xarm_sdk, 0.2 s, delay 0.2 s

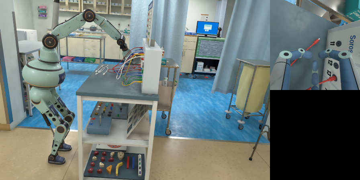R 642 281 933, 40 37 -84, 89 -38 26, 21, tips 0 -18 133, 16 9 133, -16 10 132. Base. Camera 658 -1708 1336, 2 94 -33, 100 0 7
arm.set_servo_cartesian([641.5, 281.2, 932.8, 162.7, -28.7, 75.4])
arm.set_gripper_position(123)
arm.move_thumb(0.0, -18.0, 132.7)
arm.move_index(15.8, 9.1, 132.6)
arm.move_middle(-16.1, 9.5, 132.2)
base.move(0.0, 0.0, 0.0)

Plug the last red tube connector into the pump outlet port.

arm.set_servo_cartesian([647.2, 290.2, 907.1, 160.8, -29.9, 77.8])
arm.move_thumb(0.0, -18.2, 132.0)
arm.move_index(16.2, 9.9, 132.4)
arm.move_middle(-16.9, 9.5, 132.2)
